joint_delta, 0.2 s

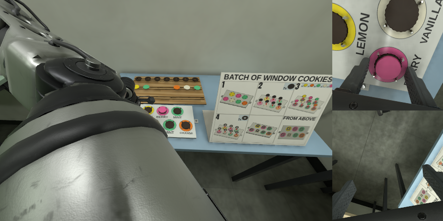R joints 111 42 -66 115 -56 115 -95, 305 -153 400, 0 0 -100, 0 100 0, 110. L joints 56 116 -108 136 -120 47 -6, 137 413 28, 0 0 -100, -58 -82 0, 58. Torso joints 480. Base. Head 57 50. Camera 82 65 499, 35 54 -77, 84 -54 0

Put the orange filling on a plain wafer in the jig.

R500501500500500500500500 L500517544511547527472500 B500500500 E500500
